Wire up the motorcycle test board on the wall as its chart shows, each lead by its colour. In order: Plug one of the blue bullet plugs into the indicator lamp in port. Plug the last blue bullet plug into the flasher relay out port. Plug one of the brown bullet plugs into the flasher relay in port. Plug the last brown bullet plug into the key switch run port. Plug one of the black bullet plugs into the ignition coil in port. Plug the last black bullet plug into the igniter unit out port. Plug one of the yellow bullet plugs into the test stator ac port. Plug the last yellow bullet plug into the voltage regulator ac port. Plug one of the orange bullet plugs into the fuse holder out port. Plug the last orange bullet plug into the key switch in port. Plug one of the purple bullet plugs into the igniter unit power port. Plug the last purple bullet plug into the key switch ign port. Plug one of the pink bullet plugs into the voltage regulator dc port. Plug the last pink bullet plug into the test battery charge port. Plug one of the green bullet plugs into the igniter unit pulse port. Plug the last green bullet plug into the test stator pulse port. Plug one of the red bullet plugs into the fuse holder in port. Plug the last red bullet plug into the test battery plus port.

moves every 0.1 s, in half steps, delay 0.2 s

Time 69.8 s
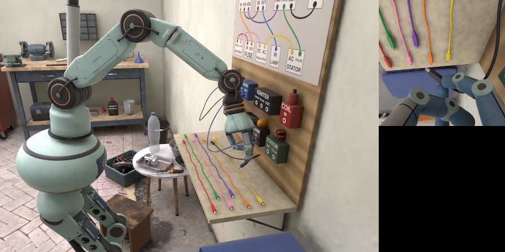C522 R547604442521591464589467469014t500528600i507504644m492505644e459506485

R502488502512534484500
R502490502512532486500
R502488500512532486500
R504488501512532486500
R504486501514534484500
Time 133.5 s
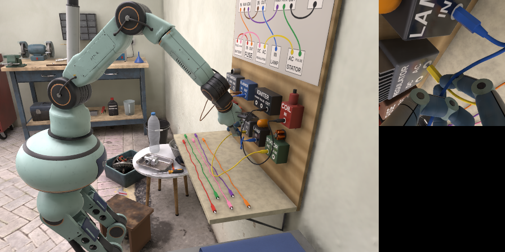C522 R551604497545580540418554484013t500527600i506502642m492501642e456501489

R521498505
R523498505t500501502
R523498507t500500499i486490489
R519500507
R519498507i486490490
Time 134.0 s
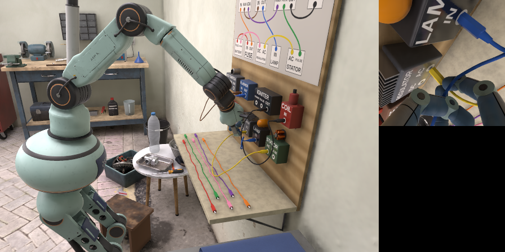C522 R553604497544580540417554484015t500528601i505506643m491505643e457503489

R519500507
R515502508t500500501
R507504507
R499504504
R499502504
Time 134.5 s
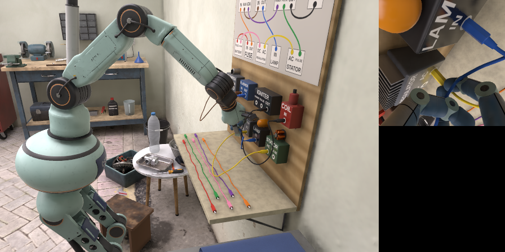C522 R554603497544580540417554483017t500527600i505509643m490506644e457503489

hold
hold
hold
Rt500500499i502501499m499502498
Ri507504499m493504499
hold
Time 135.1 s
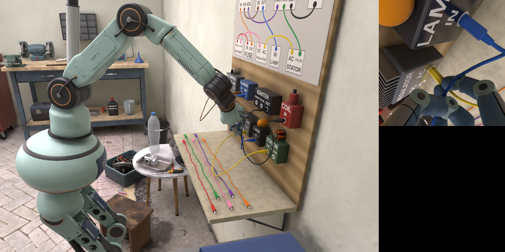C522 R553604497545580540418554484014t500527600i506505642m491502643e457502489

Ri508504499m492504499
Rt500500501i509505503m493504502
Rt500501502i506502505m497503504
Ri501499503m501502503
Rt500501502i500498503m502501503
